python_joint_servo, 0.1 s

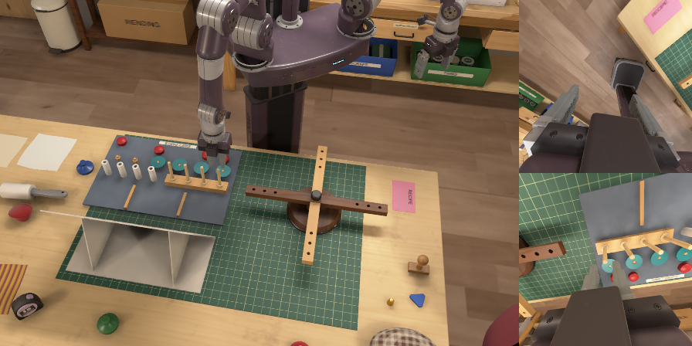R joints 51 8 71 92 0 9 -16, 226 -390 148, 0 0 -100, -57 -82 0, 27. L joints 35 15 6 135 0 24 -35, 285 344 313, 0 0 -100, 0 -100 0, 94. Torso joints 939. Base. Camera 1168 -665 1311, -57 25 -78, 42 91 -1
right.servo_j([0.884, 0.136, 1.240, 1.607, 0.008, 0.163, -0.282])
right.gripper.move(0.027)
left.servo_j([0.607, 0.263, 0.097, 2.355, -0.002, 0.427, -0.605])
left.gripper.move(0.094)
torso.move(0.939)
base.move(0.000, 0.000, 0.000)

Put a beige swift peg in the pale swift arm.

right.servo_j([0.880, 0.186, 1.252, 1.566, 0.009, 0.142, -0.280])
left.servo_j([0.606, 0.263, 0.097, 2.355, -0.002, 0.427, -0.604])
